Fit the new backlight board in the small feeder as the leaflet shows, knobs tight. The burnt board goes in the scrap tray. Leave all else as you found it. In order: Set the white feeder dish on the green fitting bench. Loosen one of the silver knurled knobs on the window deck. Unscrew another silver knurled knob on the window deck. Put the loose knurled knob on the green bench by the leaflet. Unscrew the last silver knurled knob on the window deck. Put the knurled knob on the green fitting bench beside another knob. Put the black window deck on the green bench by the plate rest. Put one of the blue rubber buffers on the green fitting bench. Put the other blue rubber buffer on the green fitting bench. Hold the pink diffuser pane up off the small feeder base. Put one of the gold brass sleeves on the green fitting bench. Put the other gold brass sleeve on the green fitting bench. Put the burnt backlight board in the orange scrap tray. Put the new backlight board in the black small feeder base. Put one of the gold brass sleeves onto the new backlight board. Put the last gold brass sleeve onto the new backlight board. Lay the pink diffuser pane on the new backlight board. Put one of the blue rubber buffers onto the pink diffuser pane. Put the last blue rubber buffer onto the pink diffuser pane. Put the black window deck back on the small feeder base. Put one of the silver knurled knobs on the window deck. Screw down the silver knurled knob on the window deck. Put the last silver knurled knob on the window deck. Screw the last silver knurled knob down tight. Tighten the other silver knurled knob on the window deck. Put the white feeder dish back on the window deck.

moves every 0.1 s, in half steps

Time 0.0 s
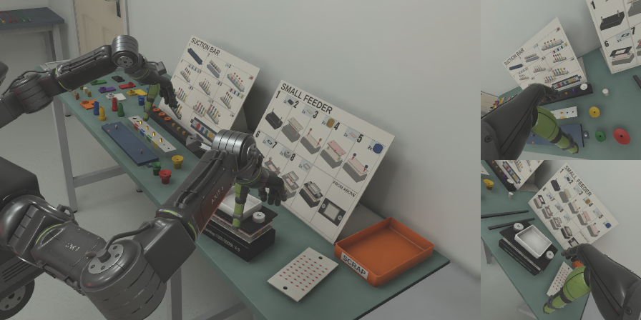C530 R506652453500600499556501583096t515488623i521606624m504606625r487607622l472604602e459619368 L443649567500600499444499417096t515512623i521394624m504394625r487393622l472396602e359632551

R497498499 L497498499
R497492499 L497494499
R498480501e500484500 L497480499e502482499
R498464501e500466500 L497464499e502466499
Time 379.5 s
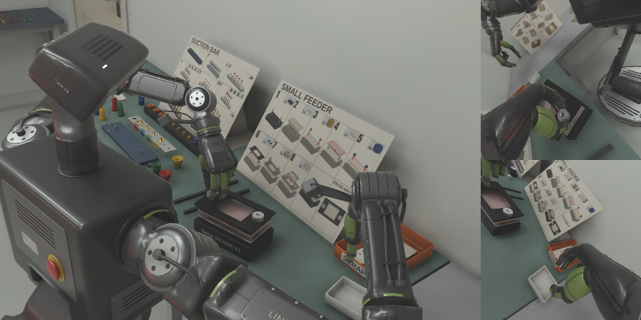C530 R554653429500600500530500596040t515519624i524574625m506574625r490540566l479540559e537624333 L484667493500600500461500592019t515471624i524437624m506436625r490458556l478458551e404610535

L496498498500594500500
L496498498500594500500e584518483
L497498499501594502500
L497498499503594501500e585502471
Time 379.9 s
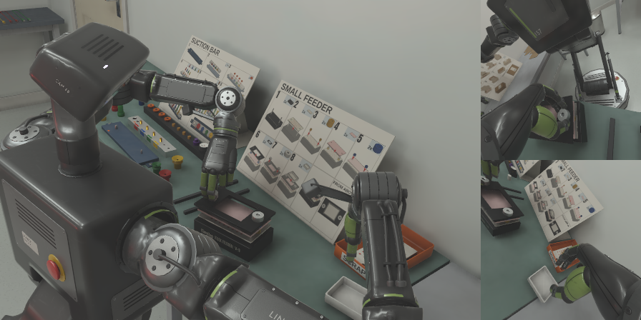C530 R554653429500600500530500596040t515519624i524574625m506574625r490540566l479540559e537625333 L484667493500600499528501596019t515471624i524437624m506436624r490458556l478458551e420615532

L497498499503594501500
L497496499501584502500e567496468
L497496499501552502500
hold
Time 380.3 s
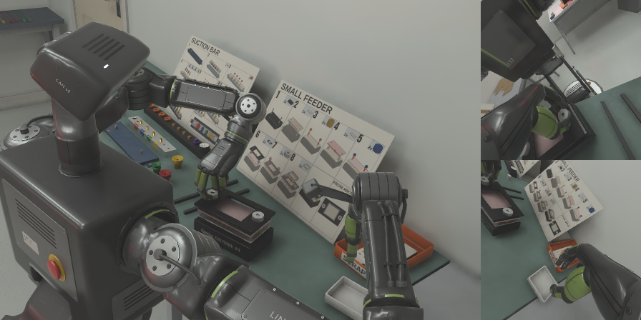C530 R554653428500600500530500596040t515519624i524574625m506574625r490540566l479540559e537624333 L484667493500600499570501571019t517471624i524437624m506437624r490458556l478458551e433615526

hold
hold
L496498500503486501500t500484495i499506498m500507497
L494498499502468499500t500495499i500502500m500502499
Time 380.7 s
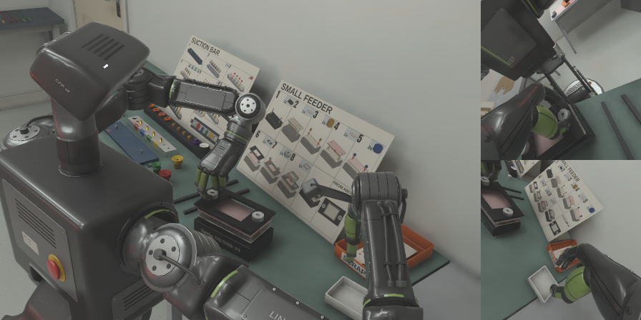C530 R554653428500600500530500596040t515519624i524574625m506574625r490540566l479540559e537624333 L484667493500600499566501576020t516471624i524437624m506437624r490458556l478458551e433615526

L494498499503434498500t500501500i500499500m500499500e451496523
L494498499502402499500t501503500i500496500m500497500
L496498500502386499500t501503500i500494500m500495500e405488533
L496498500502382499500i500496500
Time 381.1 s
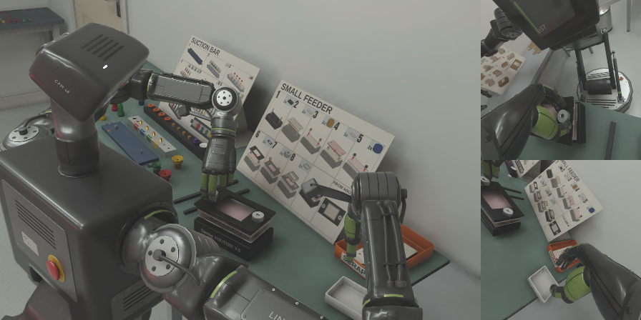C530 R554653428500600500530500596040t515519624i524574625m506574625r490540566l479540559e537624333 L484667492500600500512500599027t516476624i524433624m506434624r490458556l478458551e418614532

L498498501502382499500t500502500i500499500r500500501e403474518
L500500500499386498500i500500501m500498501r500502503l500500503
L500498500500396496500t499501500i500499501r500502506l501502505e426454499
L497498499500406496500i500498501r500501504l501503504
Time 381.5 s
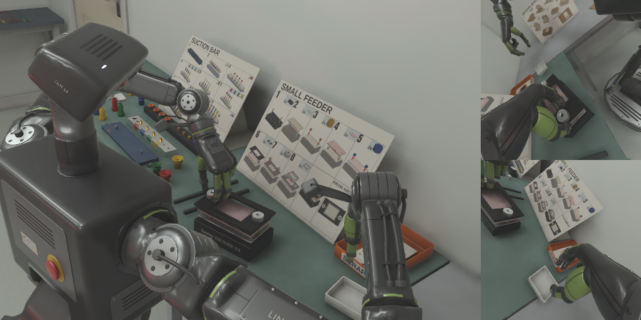C530 R554653428500600500530500596040t515519624i524574625m506574625r490540566l479540559e537624333 L484667493499600501430499571032t516477624i524431625m506430625r490460561l478459555e401607534

L497496499501416497500m500499500l501502504e466424479
L497496499499430498500r500500502
L497496499499440498500e500424469
L497498499499442498500r500500502l500500502e506442475
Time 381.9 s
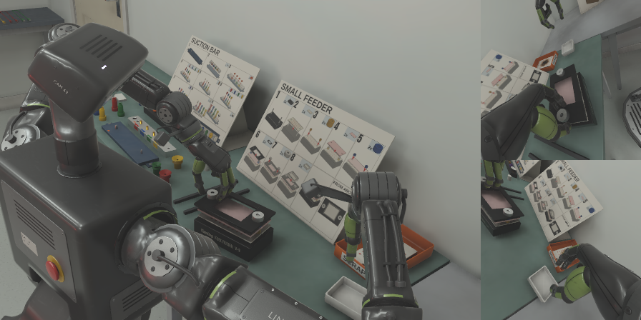C530 R554653428500600500530500596040t515519624i524574625m506574625r490540566l479540559e537624333 L484667493500600500404500528033t516477624i524430626m506429625r490460563l479461558e396592530

L497498499500440500500r500500502e507484493
L497500499500434500500r500500502e512526512
L499498503501428497500r500500502e525534513
L502496503501420497500
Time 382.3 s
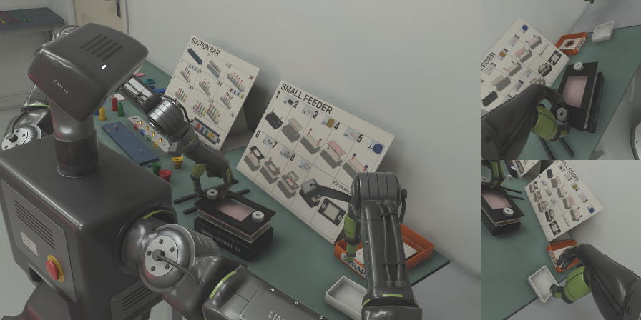C530 R554653428500600500530500596040t515519624i524574625m506574625r490540566l479540559e537624333 L484667493500600500402500478033t516477624i524430626m506429625r490460565l478461559e399593530

L503496501500408500500
L501498502500396500500e599468467
L500498500502390499500
L498498501502386499500
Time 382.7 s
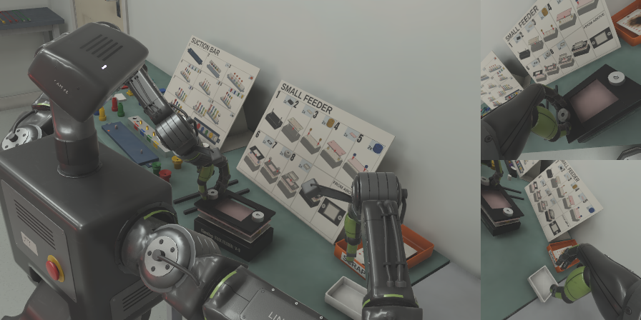C530 R554653428500600500530500596040t515519624i524574625m506574625r490540566l479540559e537624333 L484667493500600499436500423033t516477624i524430626m506429625r490460566l478461559e418589524

L498498501500384500500e604490448
L497500502501386502500
L497500502501386502500e576506455
L496500500498388501500
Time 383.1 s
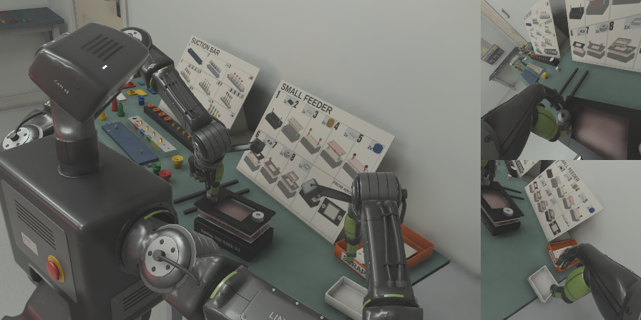C530 R554653428500600500530500596040t515519624i524574625m506574625r490540566l479540559e538624333 L484667493501600500526500403033t516477624i524430626m506429625r490460566l478461559e436589515

L497498499498400501500e544496461
L497500499499412503500e534476456
L497498499500430500500e525454442
L497498499500462500500e513462457
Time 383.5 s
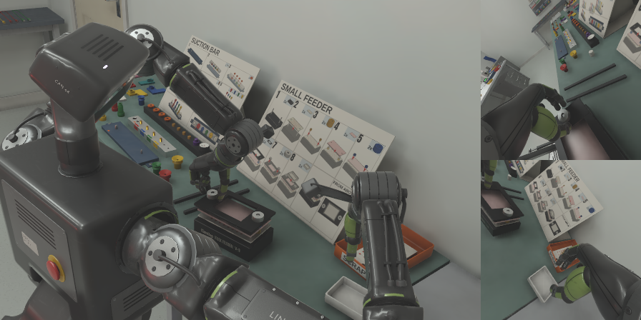C530 R554653428500600500530500596040t515519624i524574625m506574625r490540566l479540559e538624333 L484667493500600500575500434033t516477624i524430626m506429625r490460566l478461559e444585506

hold
L497498502
hold
hold
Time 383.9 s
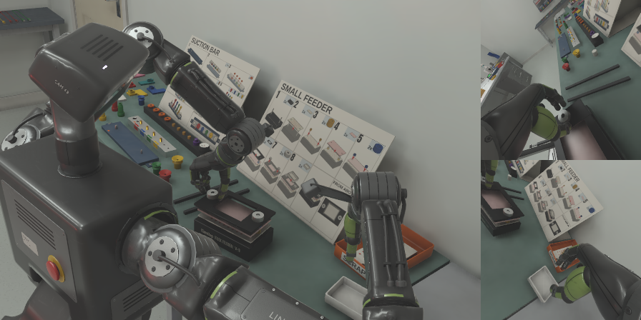C530 R554653428500600500530500596040t515519624i524574625m506574625r490540566l479540559e538624333 L484667493500600500576500435033t516477624i524430626m506429625r490460566l478461559e444583503

L497498499500502500500t499496500i500504500m500503500
L497498499500504500500t499495500i500506500m500505500
L497498499500508500500t500495500m500505500
L497498499500512500500t500499500i500501500m500502500
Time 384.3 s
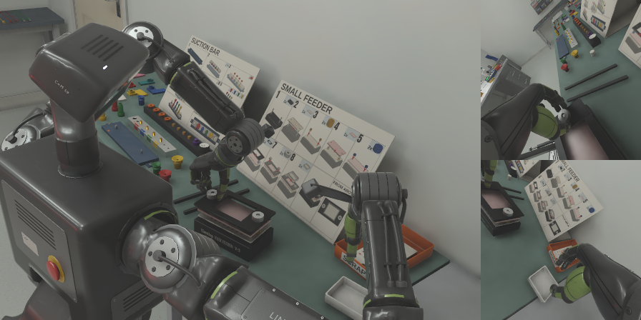C530 R554653428500600500530500596040t515519624i524574625m506574625r490540566l479540559e538624333 L484667493499600500573500432025t515474625i524435626m506434625r490460566l478461559e444582503

L498498501500530500500t501492498i499503499m500502499r500500499
L498498501499552498500t501483495i498507497m500506497r500500497l501500497
L496498500499572498500t501486496i499506498m500505498
L496498500500586500500t500484495i499506498m500506498r500500497e467478511
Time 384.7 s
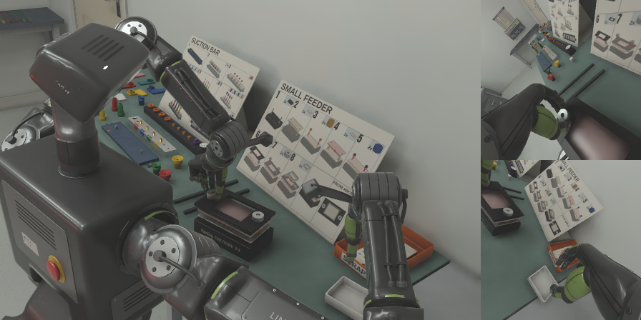C530 R554653428500600500530500596040t515519624i524574625m506574625r490540566l479540559e538624333 L485667493500600499539499408021t517472624i523436625m506436624r490460563l479461557e441581505

L496498500500592500500t500481494i499508498m499507497r500500497l501500498
L496498500500594500500t500478493i499510497m499508497l501500498e450506545
L496496500500594500500t500476491i499511496m500509496r500500497l500500498
L496498500500594500500t500473490i498513496m500511496l500500498
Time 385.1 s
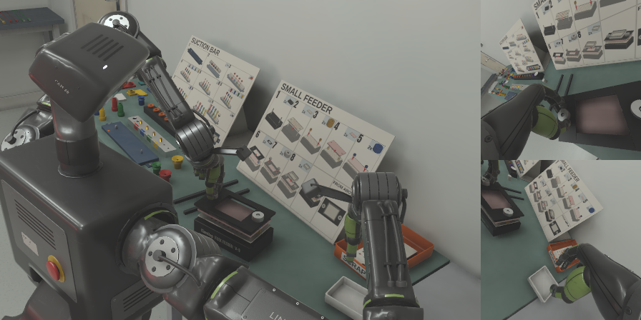C530 R554653428500600500530500596040t515519624i524574625m506574625r490540566l479540559e538624333 L484667492499600499479499402020t517471624i524437625m506436624r490460560l479461555e430580513

L497498499502594499500t500472489i498514495m500511495r500499497l500500498
L497498499500594500500l500499498
L497498499500594500500t500474489i498513495r500499498e409524547
L497498499499594498500t500476491i498512496m500511496r500499498l500499499
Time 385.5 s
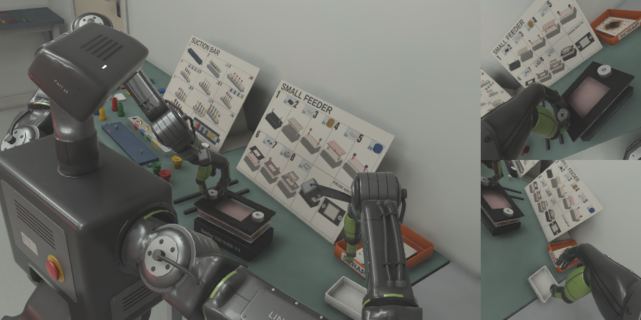C530 R554653428500600500530500596040t515519624i524574625m506574625r490540566l479540559e537624333 L484667493499600500421499438019t517470624i524437625m506436624r490459558l479460552e413584523

L497498499499590498500t500477492m500510496l500499499e418522527
L496498498498586501500t499478492i498511497r500499499
L496498498498576501500t500479492r499498499l500499499
L496498498498566501500
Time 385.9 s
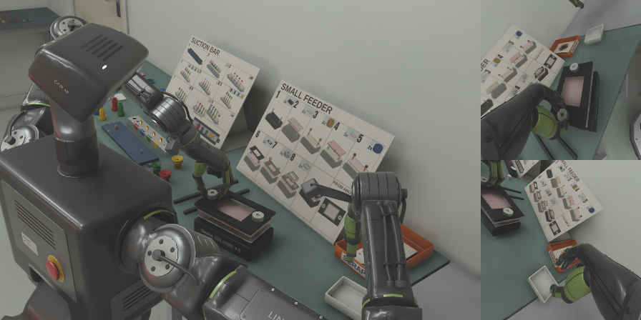C530 R554653428500600500530500596040t515519624i524574625m506574625r490540566l479540559e537625333 L484667493499600500400499496019t515470623i524437625m506435624r490458556l478459551e399587527

L497498499499560498500t501480493i498510497m499510496
L497498499499560498500t501481493i498509497e484548524
L497498499500562500500t500488497i499505499m500506498e489574532
L498498501500562500500t501487496i499505498
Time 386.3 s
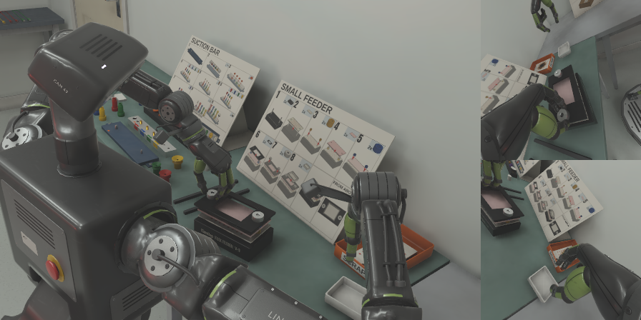C530 R554653428500600500530500596040t515519624i524574625m506574625r490540566l479540559e537624333 L484667493499600500410499544020t515471624i524437625m506435624r489457556l478458551e396596531

L497498499500570500500
L497498499500578500500
L497498499500586500500t501483495i499508498m500507497
L497498499500590500500t501481494m500508497e562536502
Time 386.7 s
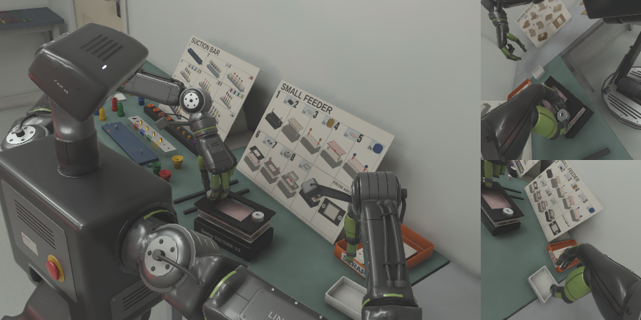C530 R554653429500600500530500596040t515519624i524574625m506574625r490540566l479540559e537625333 L484667493500600500443500582020t515471624i524437625m506435624r489457556l478458551e401610535

L497496499500594500500t501478492i498510497m500510496
L499496498500594500500t502475491i498511496m500511496e581518487
L499498498500594500500t502472489i498513495m500512495
L497496499503594501500e581506476
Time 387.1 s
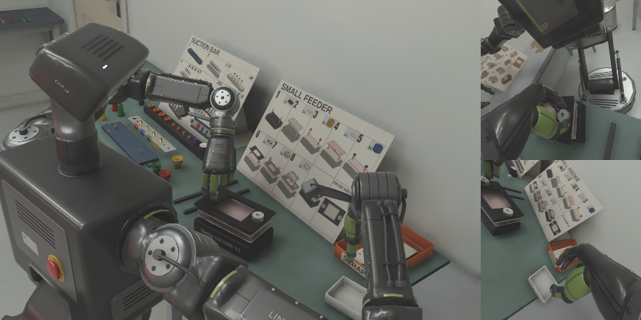C530 R554653429500600500530500596040t515519624i524574625m506574625r490540566l479540559e537625333 L484667493500600499517501599019t515471624i524438624m506436624r489457556l478458551e417615533

L497496499503594501500t502470488i498514495m499513495
L497496499503594501500t502471489i498513496e576498467
L497496499501576502500t501473491i498512497m500511496
L497496499501540502500t501475492i498511497
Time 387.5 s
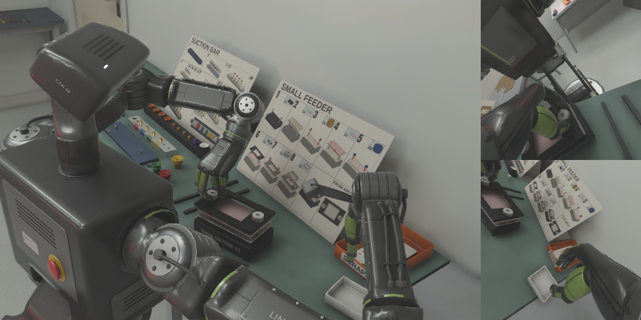C530 R554653428500600500530500596040t515519624i524574625m506574625r490540566l479540559e537624333 L484667493500600499567501575019t516471624i524438625m505437624r489457556l478458551e432615527

Lt500479493i498509497m500508497
Lt499483495i498507498m500506498
Lt499488497i498504499m500504499
L497498499503494498500t499493498i499503499m500502499
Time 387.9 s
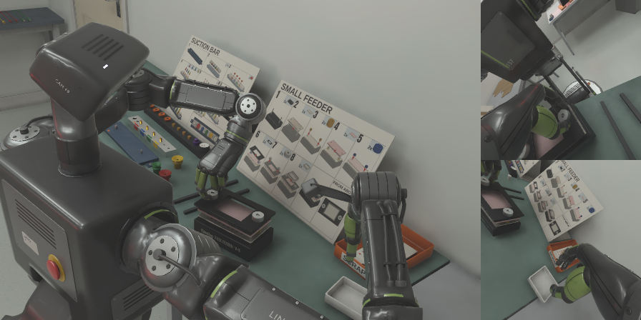C530 R554653428500600500530500596040t515519624i524574625m506574625r490540566l479540559e537624333 L484667493500600499570501571021t515472624i524438625m506436625r489457556l478458551e433616526

L497498499503480498500t500499500i500501500m500501500
L497498499502454499500t500501500i501499500m500498500e469492514
L497498499502420499500t500503500i501496500m500496500
L497498499502396499500t501504500i500492500m500493500r500501502l500501501e417494533
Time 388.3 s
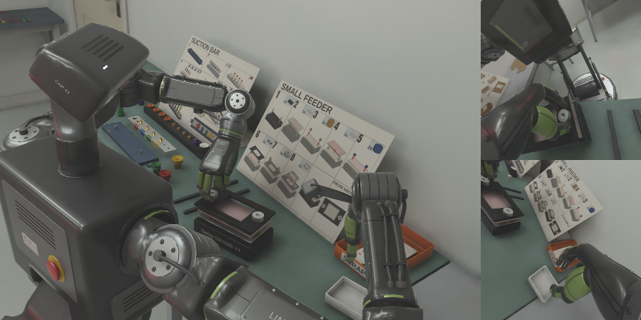C530 R554653428500600500530500596040t515519624i524574625m506574625r490540566l479540559e537624333 L484667492500600500534500594027t515475625i525435625m506433625r489457556l478458551e426615529

L497498499500386500500t500504500i499493500m500495500r500502504l500501504
L496500500500384500500t500502500i499496500r501503505l501503504e402480523
L496500500501384497500r500501506l501501505
L497498499501390497500t500499500r500500504
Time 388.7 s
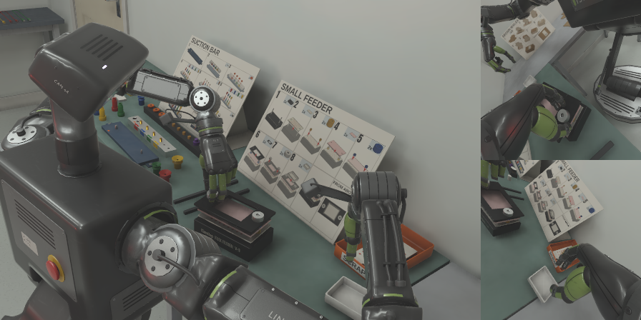C530 R554653429500600500530500596040t515519624i524574625m506574625r490540566l479540559e537624333 L484667493499600501462499592034t515478625i524429625m506429625r490460561l478461555e406611535

L499498498501402497500r500499503l500500503e434452496
L499498498501412497500r500500502e456430485
L497496499501424497500r500500502l500500502e474420476
L497496499499436498500
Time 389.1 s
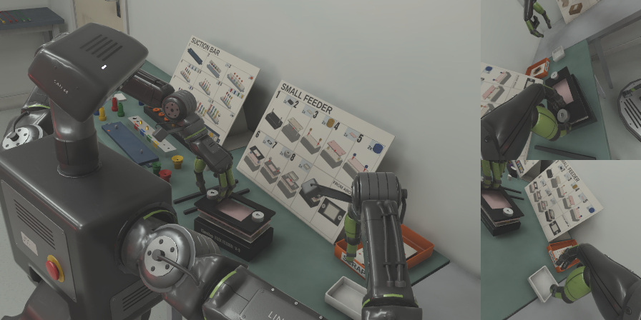C530 R554653428500600500530500596040t515519624i524574625m506574625r490540566l479540559e537624333 L484667493500600501410499544033t515477625i524429625m506429625r490459565l478461559e396598532

L497498499499442498500r500501501l501500501
L497500499500442500500r500501501e508462483
L497500499500438500500e510500501
L498498501499430498500e516532514
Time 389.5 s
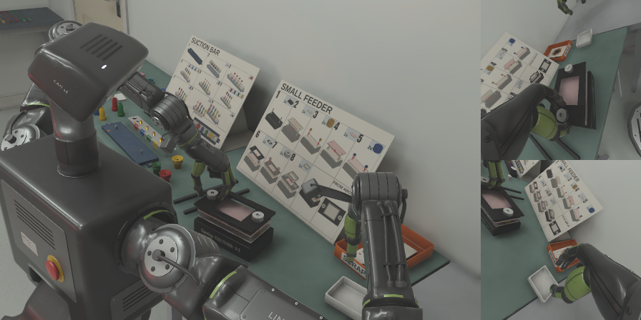C530 R554653428500600500530500596040t515519624i524574625m506574625r490540566l479540559e537624333 L484667492499600500400499508033t515477625i524429625m506429625r490460566l479461559e397591529

L500496504501426497500
L502496503502416499500
L502498499500402500500
L500498500500392500500
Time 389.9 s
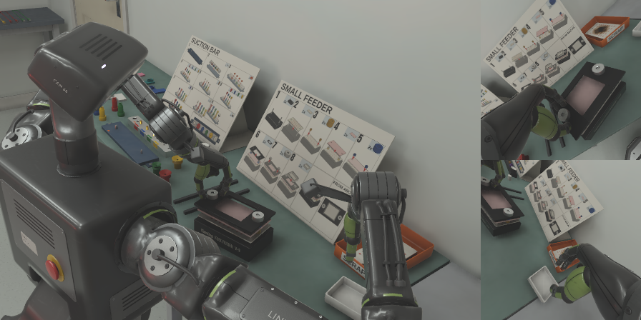C530 R554653428500600500530500596040t515519624i524574625m506574625r490540566l479540559e537624333 L484667492500600499420499439033t515477625i524429625m506429625r490460566l479461559e409592528

L498498501502388499500e612474452
L498498501502386499500
L498498501500386500500e598490446
L497500502500386500500
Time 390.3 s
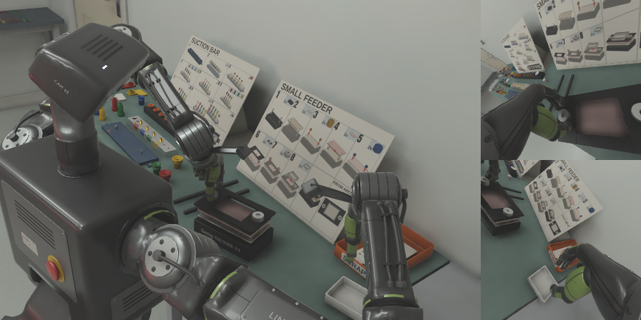C530 R554653428500600500530500596040t515519624i524574625m506574625r490540566l479540559e537624333 L485666493501600500492500400033t515477625i524429625m506429625r490460566l479461559e430588518

L497500502501384502500
L496500500499390503500e555498456
L497500499498402501500e540482454
L497498499500414500500e530460442
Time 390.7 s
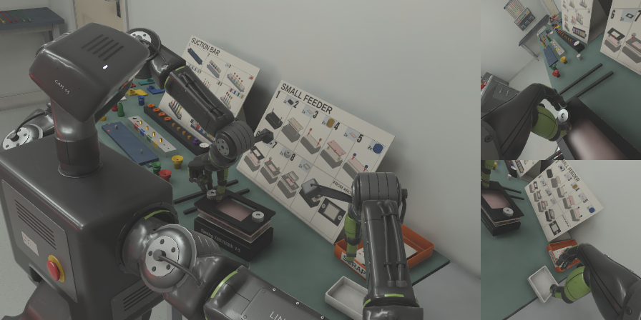C530 R554653428500600500530500596040t515519624i524574625m506574625r490540566l479540559e538624333 L484667493500600500564500423033t515477625i524429625m506429625r490460566l479461559e442588510

L497498499500444500500e519460451
hold
hold
L497498502
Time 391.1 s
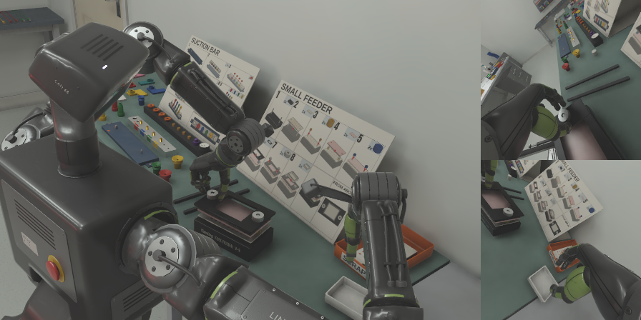C530 R554653428500600500530500596040t515519624i524574625m506574625r490540566l479540559e538624333 L484667493500600500576500435033t515477625i524429625m506429625r490460566l479461559e444583504

hold
hold
L497498499500502500500t500494500i500505500m500504500
L497498499500504500500
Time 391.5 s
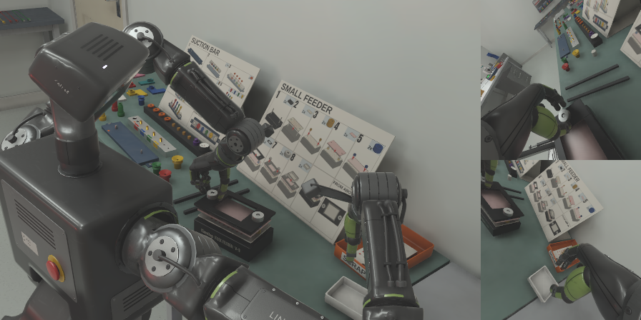C530 R554653428500600500530500596040t515519624i524574625m506574625r490540566l479540559e537624333 L484667493500600500575500434028t516475625i524432625m506431625r490460566l479461559e444583504

L498498501500506500500t499494500i500505500m500505500
L497498502500512500500t499500499i500504500m500505500
L496498500500530500500t500491498i499503499m500502499r500500499
L496498500500552500500t502480494i499507497m500506497r500500497l500500498
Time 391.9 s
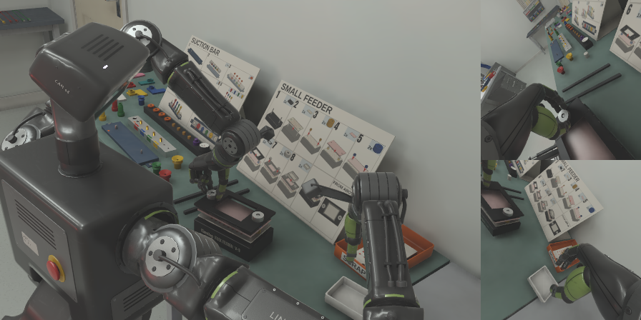C530 R554653428500600500530500596040t515519624i524574625m506574625r490540566l479540559e538624333 L484667493500600500563500422022t516473625i523436625m506436625r490460566l479461559e443582504

L497498499500572500500t503471490i498511496m500510495
L496498500500586500500t502469488i498513496m500511495r500500497l501500497e467480511
L496498500500592500500t502469488i498514496m499513495r500500497
L496498500500594500500i498515495r500500497l501499498e449504543
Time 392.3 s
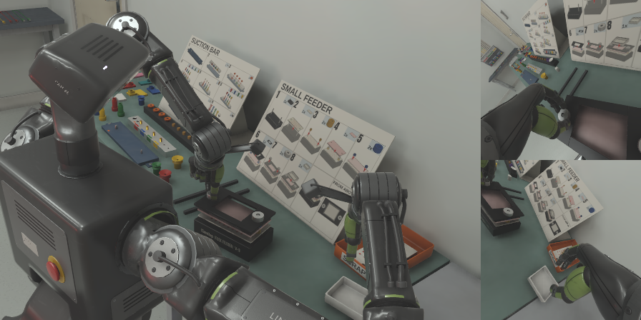C530 R554653428500600500530500596040t515519624i524574625m506574625r490540566l479540559e538624333 L484667492500600500505500400019t516470624i523436625m506436624r490460562l479461556e436578507

L496498500500594500500t501471489i498514495m499512495r500500497l500500498
L497498502500594500500t500475491i499511496m500510496r500500497l500500498
L496498500500594500500t500479493i499509497m501507497l500500498
L496498500500594500500t499482494i499507498m501506498r500499498l500499498
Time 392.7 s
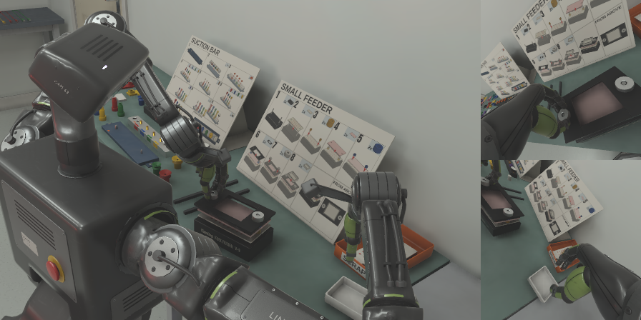C530 R554653428500600500530500596040t515519624i524574625m506574625r490540566l479540559e538624333 L484667493500600500440500420019t516470624i524436625m506436624r490460559l479460553e422581518

L497498499500594500500t499485495m500505498r500499498l500499498e412524545
L497498499500594500500t498486496
L497498499500590500500t499486496r500499499l500499499
L496500498498586501500t500482494i499510497m500508497l500499499e435516517
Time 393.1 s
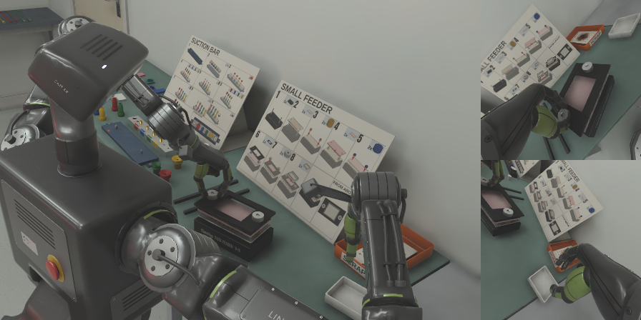C530 R554653428500600500530500596040t515519624i524574625m506574625r490540566l479540559e537624333 L484667493499600501403499475020t515470624i524436625m506435625r490459557l478459552e404587526

L494500499498578501500r499499499
L497498499498568501500m500509497r499499499
L497498499499560498500t502481494i498510497m500510496r500498499
L497498499499558498500e482550525
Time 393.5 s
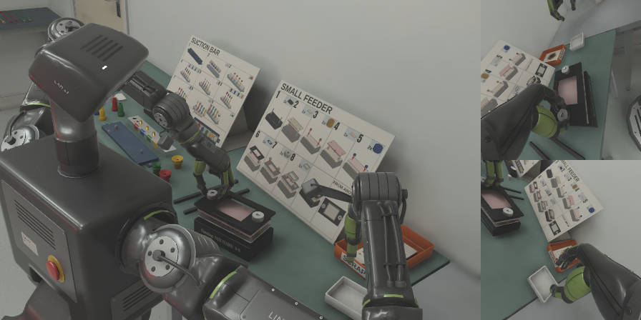C530 R554653428500600500530500596040t515519624i524574625m506574625r490540566l479540559e537625333 L484667493500600501403500524019t514470624i524437625m506435624r490457556l478458551e397589528

L497498499500560500500r500499500e488574533
L497498499498564501500m500509497
L497498499498570501500
L497498499500578500500
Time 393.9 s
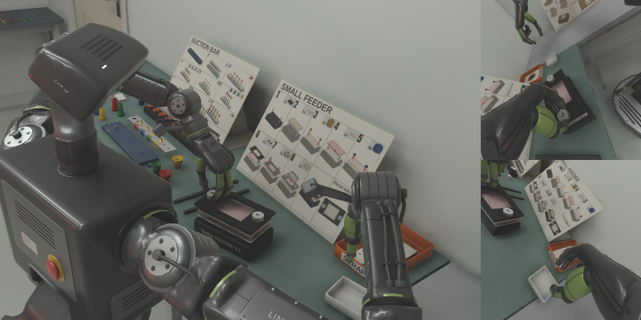C530 R554653429500600500530500596040t515519624i524574625m506574625r490540566l479540559e537624333 L484667493499600500425499566019t514470624i524437625m506435625r490457556l478458551e397604534

L497498499500586500500
L497498499500590500500e562538502
L499498498500592500500t502482494i499508497m500508497
L499498498500594500500e581518487
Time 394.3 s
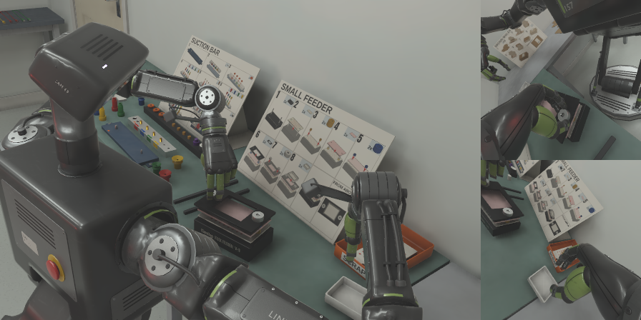C530 R554653429500600500530500596040t515519624i524574625m506574625r490540566l479540559e537624333 L484667493500600500482500598020t515471624i524437625m506436624r490457556l478458551e409613534

L497498499500594500500i498508498
L497498499500594500500t502480494e581506476
L497496499501594502500t502479493i498509497
L497496499503594501500i499509497e578498466
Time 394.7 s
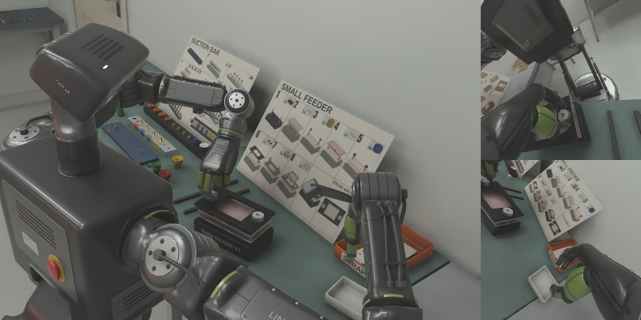C530 R554653428500600500530500596040t515519624i524574625m506574625r490540566l479540559e537625333 L484667493500600499550501587020t516471624i523437625m506436624r490457556l478458551e426615530

L497498499503576501500t501480493i499508497
L497496499503540501500t500480494m500506498
hold
hold
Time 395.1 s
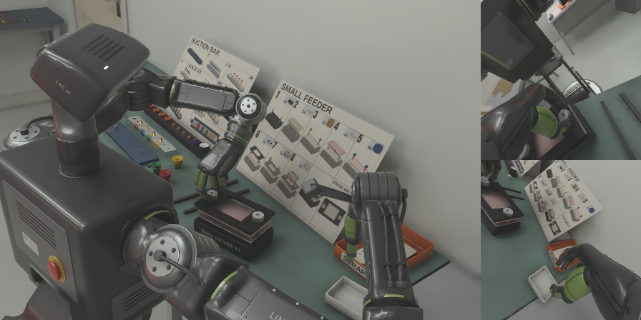C530 R554653429500600500530500596040t515519624i524574625m506574625r490540566l479540559e537625333 L484667493500600499571501571020t517471624i523437625m506436624r490457556l478458551e433615526

hold
L497498499502486499500t499489497i499505499m500503499
L497498499502466499500t500499500i500501500m500501500
L494498499502434499500t500502500i500498500m500498500e453492522
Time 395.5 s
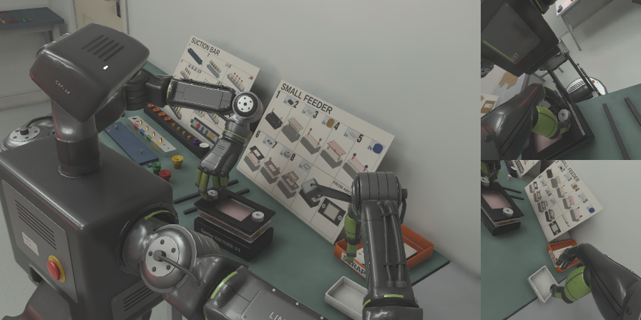C530 R554653428500600500530500596040t515519624i524574625m506574625r490540566l479540559e537625333 L484667492500600499557501582022t515473625i523436625m506436625r490457556l478458551e431616527

L496498498502402499500t501503500i500496500m500496500
L496498500502386499500t501506499i500492500m500493500r500501502l500501501e410490532
L496500500502384499500m500494500r500503503l500501504
L498498501502384499500r500502506l500501503e401476519
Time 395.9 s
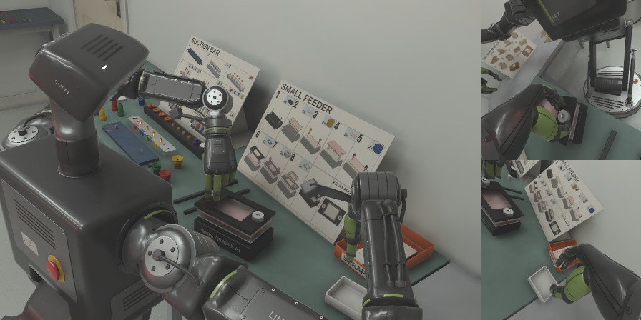C530 R554653428500600500530500596040t515519624i524574625m506574625r490540566l479540559e537624333 L484667492499600501480499598035t516479624i523429625m506429625r490459559l478459553e413614534

L498498501501386497500t499500500r500501505l501501505
L498498501501394497500e422450499
L497498499500406496500r500500502l500500503
L499498498500418496500r500500502l500500502e469426479
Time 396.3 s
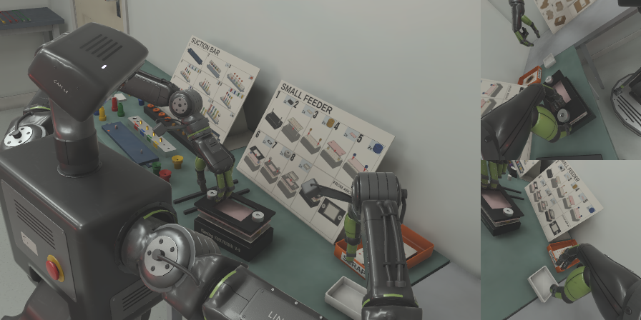C530 R554653428500600500530500596040t515519624i524574625m506574625r490540566l479540559e537624333 L484667493500600500419499558036t515479624i524428625m506428625r490459563l478460558e398604534

L499498498499430498500r500500502
L497496499499438498500r500500502
L497498499500442500500r500500502l501500501
L497498499500440500500e509484492
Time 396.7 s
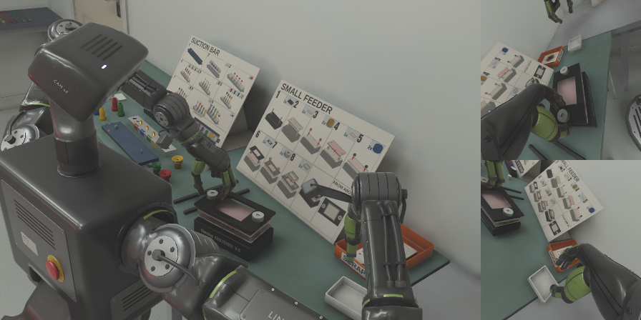C530 R554653428500600500530500596040t515519624i524574625m506574625r490540566l479540559e537624333 L484667492499600500401499517036t515479624i524428625m506428625r490460566l479460559e397590528

L498498501500434500500m501499500l500501501e512528512
L499498503501428497500e524550520
L499498503501420497500e547532511
L501498502499406498500
